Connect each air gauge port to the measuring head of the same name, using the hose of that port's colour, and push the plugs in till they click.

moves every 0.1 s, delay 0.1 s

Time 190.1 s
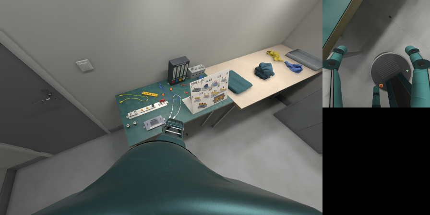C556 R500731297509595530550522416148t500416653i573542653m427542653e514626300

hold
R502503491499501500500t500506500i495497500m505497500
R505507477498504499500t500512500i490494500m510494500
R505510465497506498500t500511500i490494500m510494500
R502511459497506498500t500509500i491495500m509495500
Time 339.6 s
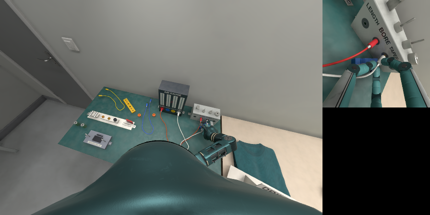C556 R586688332522559578593463502010t500491653i519511653m492505652e530641260

R501500503m505497500
R501500505t500504498i494496497m505497496
R502500506t500512494i485491493m514492490
R502501508t500518490i478487488m521488484
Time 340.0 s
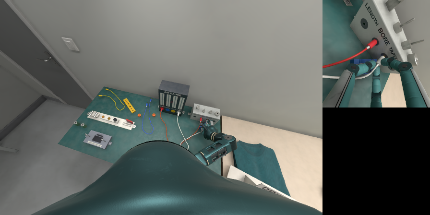C556 R586688333522559578593463502009t500490653i519511652m494503653e530641260

R502502509t500519489i475485485m523487482
R502504511
R503505512
R504505513
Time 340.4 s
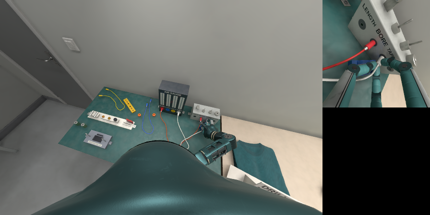C556 R587687336522558578593463501005t500493651i519511652m496502651e532640262

R503505511
hold
hold
R502505508t500514491i477487487m518489485
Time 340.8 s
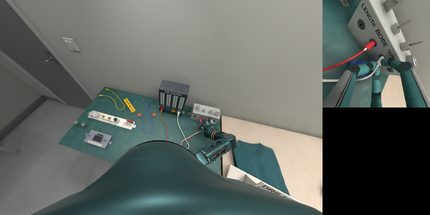C556 R587688336522558579593463501005t500493651i519511652m496502651e533640263

R501505505t500502496i486492494m505497494
R500504503t500488500i497499499m489506500
R499504501t500484502i502501501m484509502
R499503499t500485502m483510502
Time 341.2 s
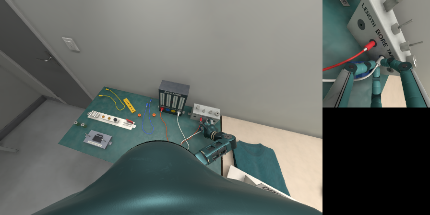C556 R587688335522557579593462501009t500489651i518510651m494504650e532640262

R499500497t500493501i503502501m490506501
R498491494m497502501
R496482490
R495475487i499500500
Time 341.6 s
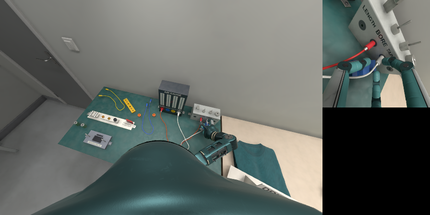C556 R586685333522559578593463502032t500476652i521512653m479512652e530641260

R496473487
R497482492
hold
hold
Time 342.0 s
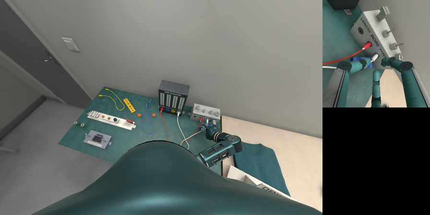C556 R584677329522559578593463502031t500476652i521512652m479512653e528642258

hold
hold
hold
R484500499498501500500t500505500i496497500m505497500
R467501498496503501500
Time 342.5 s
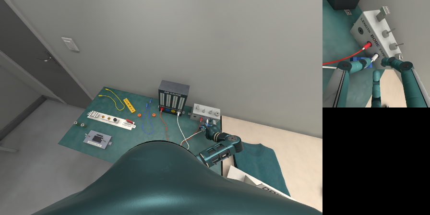C556 R584677329522559578593463502031t500476652i521512652m479512653e528642258

R454502497495505501500t500505500i495497500m506497499
R448502497495506501500t500505500i495497500m506497499
R445503497495506502500t500505500i495497500m505497500
R445503497494505502500t500505500i495497500m504498500
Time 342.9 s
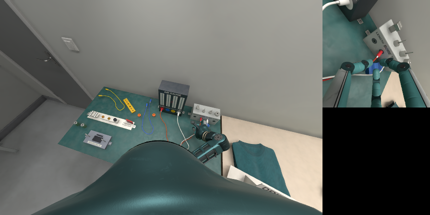C556 R567678328526564572593464498018t500482652i515509653m485508652e512647253

R446503497494505502500t500505500i495497500m504497500
R446502497495505502500t500505500i495497500m505497500
R445502497495505502500t500505500i495497500m505497500
R445503496494505502500t500505500i495497500m505497500
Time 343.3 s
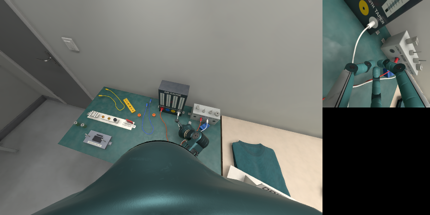C556 R543679326530571563594466493005t500489653i510506653m491505653e497649244

R445504497494506502500t500505500i496497500m504498500
R446504497495506502500t500503498i495497497m505497497
R446503497495505502500t500505497i492496496m507496496
R446502496495505503500t500506497m508496496
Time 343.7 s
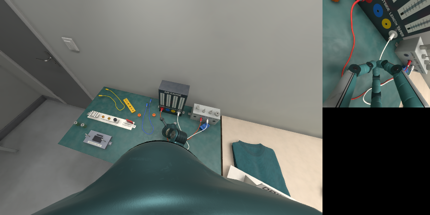C556 R520680325534577554594468488000t500492653i507504654m493504654e493648233

R445503495496506503500
R445506493497506503500
R448510492498506503500
R453514492499506502500
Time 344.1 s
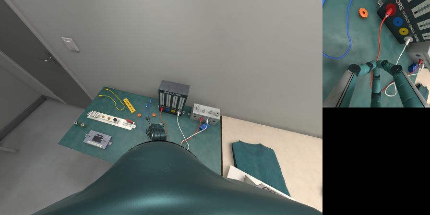C556 R497682323536581546593469481000t500492653i507504654m493504654e499648230

R463515494499505502500
R473514495499503502500t500505498m507496496
R485509497500501502500
hold
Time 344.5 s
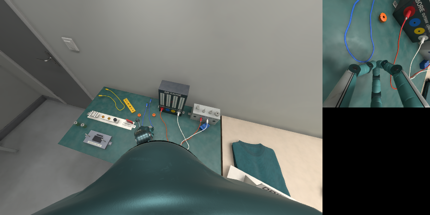C556 R480688321538582542592471474000t500492653i507504654m493504654e502648233

hold
Rm506496496
R501501500
R504509504i494496496
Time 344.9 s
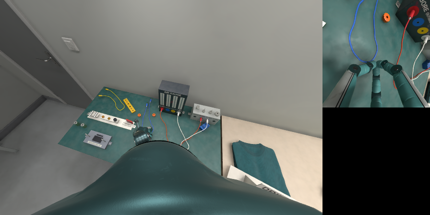C556 R479689320537583543592472474000t500492653i507504654m493504654e503648233

R507518508
R506519507499499500500t500504497
R502516503
R496509496500499501500
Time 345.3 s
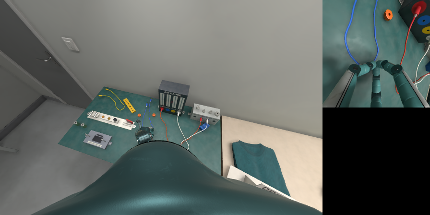C556 R481695322537583542593472475000t500492653i507504653m493504653e502648233

R491503488
R487500481500498500500t500506498i492495496m508496496
R485500478t500509496i488493493m512493493
R483500477500498500500t500510495i486492492m513492492
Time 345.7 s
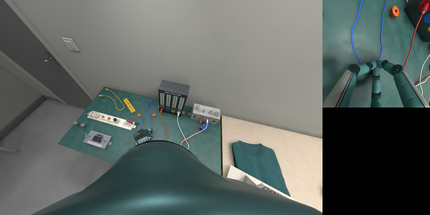C556 R479697320536583543593472476000t500492652i507504653m494504653e504648231

R483500477500498500500t500508496i488493493m511493493
R483500477500497500500t500506497i491495495m508495495
R483500477t500505498i492496496m507496496
R483500477500498501500
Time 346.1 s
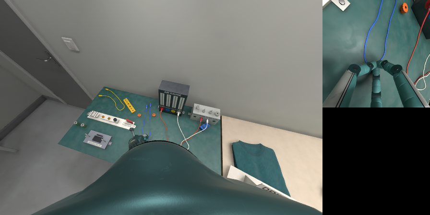C556 R471697309534583544594472480000t500493652i506504654m494503653e510647229

R483500476499498501500
R483500476499498500500
R483500477500498500500
R483500477500498500500
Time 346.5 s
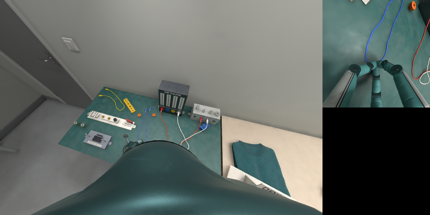C556 R463697299533583545595472483000t500493653i507504654m494504653e515646232

R483500477499498500500
R483500477499498500500
R483501477500498500500
R483500477500498500500
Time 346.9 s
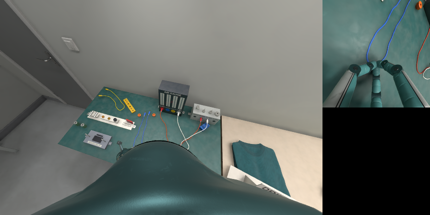C556 R456697289531583546595472485000t500493653i507504654m494504653e516647237

R483500478
R486500481499498500500
R489500485
R494500492
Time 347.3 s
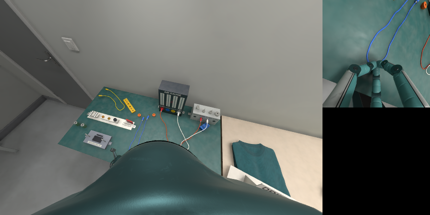C556 R449697281530583547595472487000t500493653i507504654m494504653e513648242

hold
R500500500
hold
R500499501m507496496
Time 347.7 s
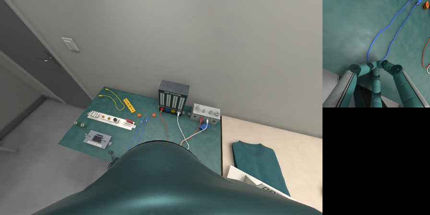C556 R447697278530583547595472489000t500493653i507504654m494504653e512648243

R502492507498500499500t500499499i498499497m502499498
R504486516496499498500t500489499i508504498m492505499
R507487529496498498500t500483499i514508499m486508499
R511491541497498499500t500485500i514508500m486508500
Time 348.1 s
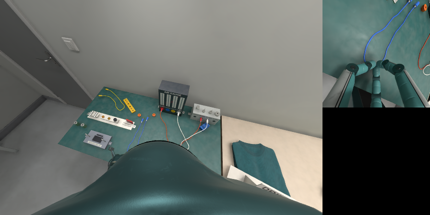C556 R448693283531584544595470491007t500487652i510506652m490506652e511648242

R514495547497497501500
R515496549498496502500
R516496550499495502500m498501500
R516495550499495502500
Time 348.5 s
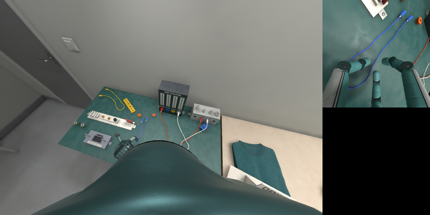C556 R454691302527587541596471496033t500475652i522512652m479512652e507648237

R516495550499495502500
R516496550498495502500
R516497550498495502500
R516496550499496502500
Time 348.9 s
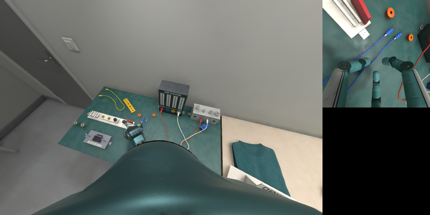C556 R461689324521589540597475504034t500475652i522513652m478513652e498649243

R515496548499496502500
R514496544499496502500
R512496535499496501500
R509497526499497501500
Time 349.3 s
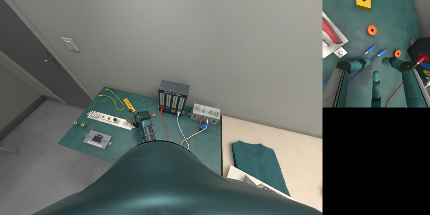C556 R468688343516590540597478511034t500475652i522513652m478513652e493648259

R504499514
R501500504
hold
hold
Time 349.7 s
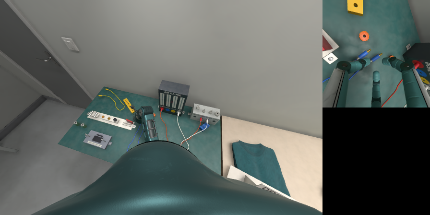C556 R470687348514591539597479513034t500475652i522513652m478513652e492646265

R500500500
R501501501
R503505504495501502500
R505509507491502503500
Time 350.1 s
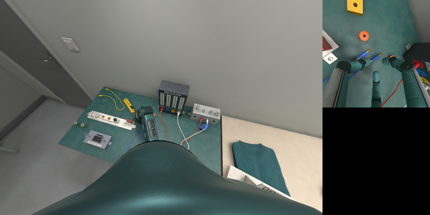C556 R470687349514591540597479513034t500475652i522513652m478513652e492646265

R506511508488502504500
R505512507488502504500
R503512505489502504500
R501511502491501503500
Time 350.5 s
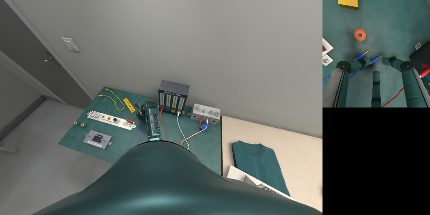C556 R472693351509597523598488513034t500475652i522513652m478513652e493644274

R498508501495501502500
R496506501t500502500i498499500m502499500
R497507500t500505500i496498500m504498500
R499508500i496498500
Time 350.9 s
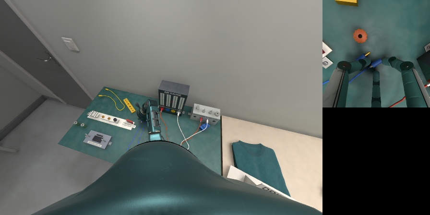C556 R471696352507598516599491512033t500475652i522512652m478512652e493642279

Rt500505500i499500500m504498500
Rt500505500m504498500
Ri501500500m504498500
R501505499t500504500m504498500
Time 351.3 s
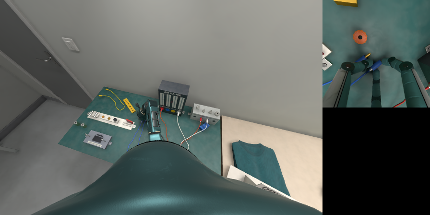C556 R471697352507598517599491512024t500482652i521512653m483510652e492642280

Rt500504500m504498500
Rt500504500m504498500
Rt500500499i498499499m501499499
Rt500503498i493496497m505497497
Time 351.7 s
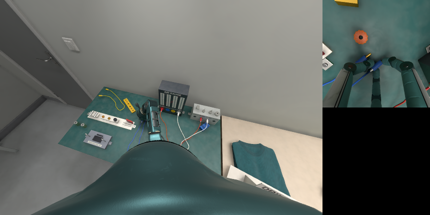C556 R471697352506598517599492512020t500485653i522512653m487508653e493642280

R501502500501500499500t500508496i487493495m510494494
R501492499506499498500t500516492i478488489m520489488
R501480498511499496500t500524486i471483481m529484478
R505473498515499495500t500523485i478487485m528484477
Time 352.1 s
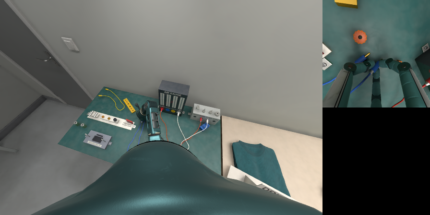C556 R471695352508597523599489512008t500489650i513507649m491505650e493642277

R511473499516499494500t500515491i485491491m519489486
R516476500517499494500t500513492i488493493m516490489
R520478501517499494500m516490489
R522480500517499494500t500514492i486491492m517489488
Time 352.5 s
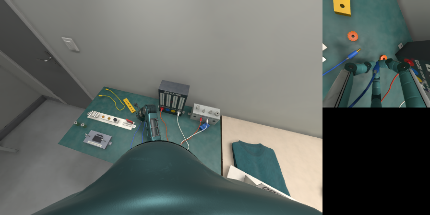C556 R476683352516588545597477510007t500489650i513508649m492505649e494646267

R522482499517499494500m517488488
R522487499517499494500t500513492i487492493m516489489
R523492499517499494500m515489489
R524500499517499494500m515489488
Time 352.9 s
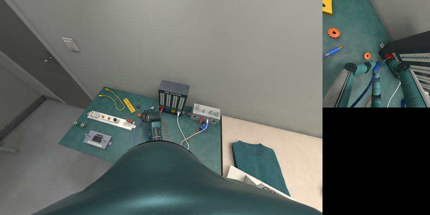C556 R486676353522572566594467504007t500489650i513508649m491505650e496649255

R525506499517499494500m515488488
R525512498517499494500t500515491i486491491m517487487
R524515497517499494500t500514492i487492492m515488489
R523516497517498493500t500516490i484490490m518486486
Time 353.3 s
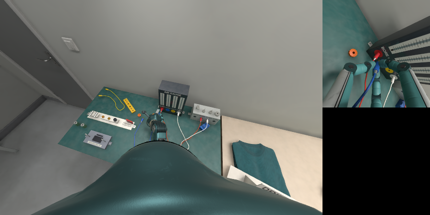C556 R497679352526551582591459496007t500490650i513508649m492505649e497649241

R522516498517498493500t499515491i486491491m516487487
R522516498515499494500t499514492i488492493m514488489
R519513498513500495500i488492493m514487489
R512507499508500497500t499514492i488491493m514487489
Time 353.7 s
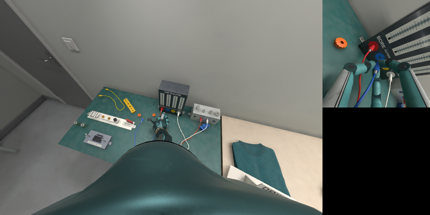C556 R505684351528531591587453489007t500490650i513508649m492505649e496648233

Rt499514492i488491493m514487489
Rt499514492i488491493m514487489
Rt499514492i488491493m514487489
Rt499514492i488491493m514486489
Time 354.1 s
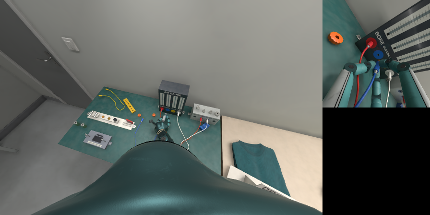C556 R509686351529524593586451486007t500490650i514508650m492505649e495648232

Rt499514492i488491493m514486489
R501501504t499514492i488491493m514486489
R502503509499499500500t499514492i488491493m514486489
R504505512499499501500i483490489m518490488
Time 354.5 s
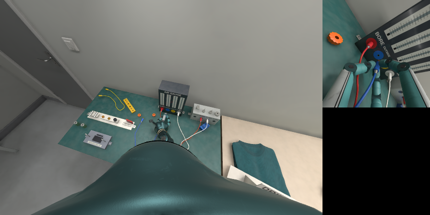C556 R509686352529524593586451486007t500490650i514508650m492505649e495648233

R504504513499499501500
R503503512
R503502511
R503502509
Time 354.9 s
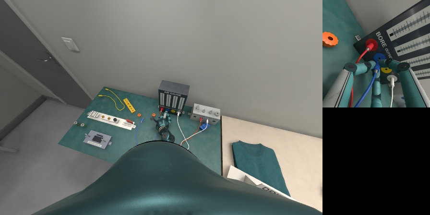C556 R510688357527525593587452488007t500490650i514508650m492504649e496649238

R503501508
R502500507
R502499506
R502499507500500500500t500516491i480489488m520489486
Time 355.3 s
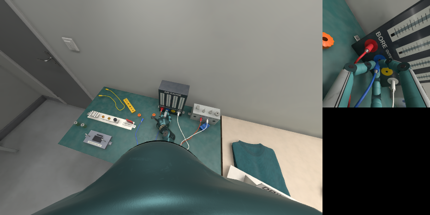C556 R511688360527526593587452488007t500490650i513508649m492504649e497649242

Rt500519489i478487485m522487483
Rt500521487i475486482m525486480
hold
hold
R501499503m524486481
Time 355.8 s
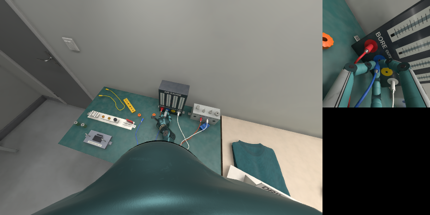C556 R511688361527526593587452488006t500490650i513508649m493504648e497649243

R500499501
R500500500
R499499498
hold
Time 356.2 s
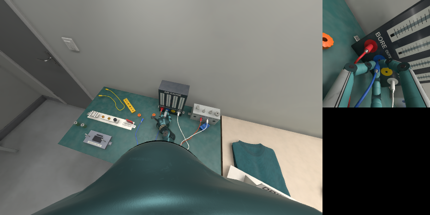C556 R511688360527526593587452488006t500490650i513508649m493504649e496649241

Rt500515491i481489488m519489487
Rt500513493i483490490m516491489
hold
Rm517490489
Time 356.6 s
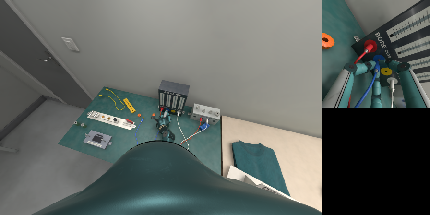C556 R511688359527526593587452488006t500490650i514508650m493504649e496649241

R501500501
R501500503
R501500504
R501500504
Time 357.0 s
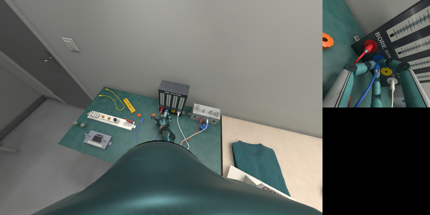C556 R511688360527526593587452488006t500490650i514508650m493504649e497649241

R501500504
R502501504t500517490i479488487m520488485
R501501504t500519488i477487484m523487482
Rt500522486i474485481m525485479
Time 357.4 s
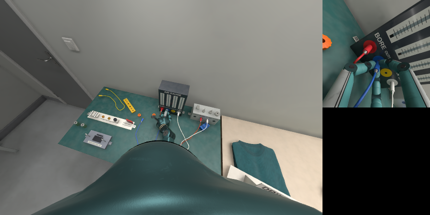C556 R511688361527525593587452488006t500490650i514508650m493504649e497649243

Rm525486480
hold
Rt500524484i471483478m528484476
R502501504501498500500t500525482i469482475m530483473
